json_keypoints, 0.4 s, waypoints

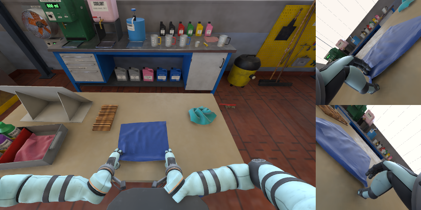R 303 -50 873, 27 0 -96, 96 0 27, 40, tips 12 13 104, 18 66 106, 4 66 105. L 304 195 873, 28 0 -96, -96 0 -28, 40, tips 13 -13 104, 18 -66 105, 3 -66 105. Base. Head 0 45. Camera 84 1 1504, 69 0 -72, 0 -100 0
{"right": {"points": [270.6, -50.0, 988.1, 274.7, -50.0, 864.6, 332.0, -50.0, 880.8], "thumb": [12.3, 13.4, 104.3], "index": [17.6, 65.5, 105.5], "middle": [3.5, 65.8, 105.3]}, "left": {"points": [270.6, 194.6, 988.8, 275.0, 194.6, 865.1, 332.9, 194.7, 881.8], "thumb": [12.7, -13.0, 104.4], "index": [17.8, -65.7, 105.2], "middle": [3.4, -65.9, 105.2]}, "base": [0.0, 0.0, 0.000], "head": [0.001, 0.785]}

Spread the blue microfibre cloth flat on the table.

{"right": {"points": [265.6, -50.4, 997.8, 254.6, -51.0, 873.5, 322.4, -50.5, 886.6], "thumb": [12.7, 7.2, 104.4], "index": [17.6, 71.2, 105.5], "middle": [3.5, 71.0, 105.3]}, "left": {"points": [266.3, 194.5, 998.0, 255.4, 195.4, 873.6, 322.9, 195.1, 886.7], "thumb": [12.6, -7.6, 104.4], "index": [17.9, -71.0, 105.3], "middle": [3.3, -71.2, 105.2]}, "base": [0.0, -0.8, 0.000]}
